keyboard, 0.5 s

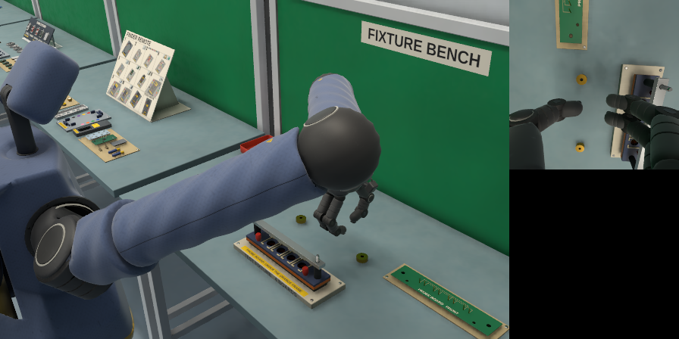R 179 812 1155, 1 100 1, -80 1 -60, 34, tips 0 -29 158, 15 27 160, -15 28 160. Base. Camera 927, -3 49 87, 100 5 0

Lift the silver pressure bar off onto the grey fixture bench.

> a79 r22 s5 x1
